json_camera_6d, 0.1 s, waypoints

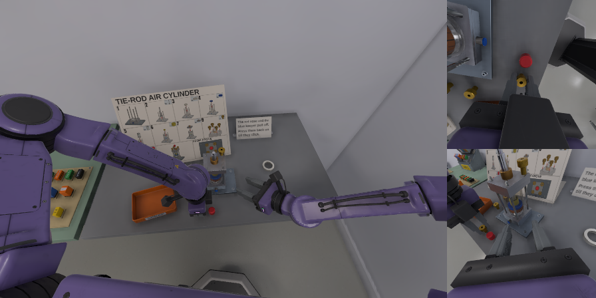R 74 129 643, -68 -17 71, 65 -60 47, 44. L -82 215 661, 0 62 78, 9 78 -62, 22. Base. Head 6 51. Camera 680, 0 -62 -78
{"right": {"position": [0.074, 0.129, 0.643], "rotation": [-0.349, -0.779, -0.521, 0.645, -0.603, 0.469], "gripper": 0.044}, "left": {"position": [-0.082, 0.215, 0.661], "rotation": [0.996, -0.070, 0.062, 0.093, 0.780, -0.619], "gripper": 0.022}, "base": [0.000, 0.000, 0.000], "head": [0.102, 0.899]}

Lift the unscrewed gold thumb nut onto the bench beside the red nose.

{"right": {"position": [0.074, 0.129, 0.643], "rotation": [-0.360, -0.776, -0.517, 0.638, -0.610, 0.471], "gripper": 0.044}, "left": {"position": [-0.083, 0.215, 0.662], "rotation": [0.994, -0.083, 0.071, 0.109, 0.779, -0.618], "gripper": 0.035}, "base": [0.000, 0.000, 0.000], "head": [0.099, 0.894]}
